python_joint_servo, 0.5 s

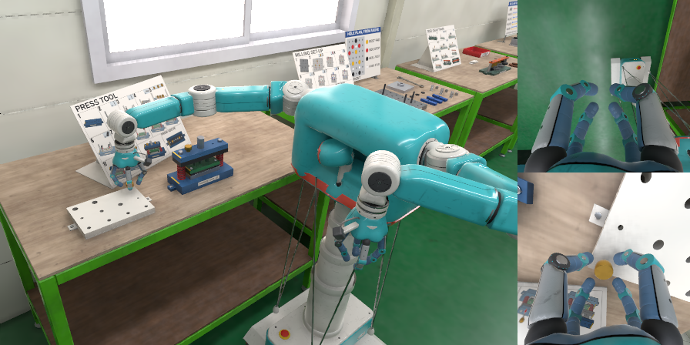R joints 69 57 -62 49 86 -87 27, 579 -474 52, 0 0 -100, 93 -36 0, 40, tips 0 -27 123, 26 0 123, 0 27 123, -27 0 123. L joints 88 78 -65 116 -74 95 11, 401 290 213, 2 0 -100, 67 -74 1, 26, tips 0 20 123, 19 0 123, 0 -19 123, -19 0 123. Torso joints 430. Base. Camera 997 606 801, -57 -63 -53, -76 64 7
right.servo_j([1.210, 0.992, -1.074, 0.859, 1.495, -1.524, 0.466])
right.gripper.move(0.040)
right.move_thumb(0.000, -0.027, 0.123)
right.move_index(0.026, 0.000, 0.123)
right.move_middle(0.000, 0.027, 0.123)
right.move_ring(-0.027, 0.000, 0.123)
left.servo_j([1.534, 1.353, -1.142, 2.028, -1.286, 1.652, 0.200])
left.gripper.move(0.026)
left.move_thumb(0.000, 0.020, 0.123)
left.move_index(0.019, 0.000, 0.123)
left.move_middle(0.000, -0.019, 0.123)
left.move_ring(-0.019, 0.000, 0.123)
torso.move(0.430)
base.move(0.000, 0.000, 0.000)

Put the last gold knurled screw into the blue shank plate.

right.servo_j([1.211, 0.991, -1.074, 0.858, 1.495, -1.524, 0.465])
right.gripper.move(0.029)
right.move_thumb(0.000, -0.020, 0.123)
right.move_index(0.021, 0.000, 0.123)
right.move_middle(0.000, 0.021, 0.123)
right.move_ring(-0.021, 0.000, 0.123)
left.move_thumb(0.000, 0.019, 0.123)
left.move_index(0.020, 0.000, 0.123)
left.move_middle(0.000, -0.020, 0.123)
